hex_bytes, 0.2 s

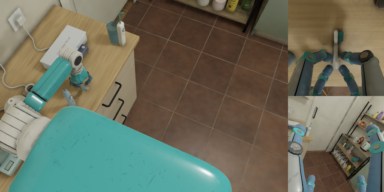R 458 666 264, -43 7 90, 87 29 40, 126, tips 0 -73 123, 72 0 123, 0 72 123, -72 0 123. L -283 1101 613, 1 100 0, -34 1 94, 23, tips 0 20 121, 17 0 120, 0 -17 120, -17 0 120. Camera 1952, 0 89 45, 100 0 0

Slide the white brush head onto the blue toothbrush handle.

8008008008008008000008008008008008008008008008008008008007FD7F687A800800800BE98008758368BE800852800742852743800852
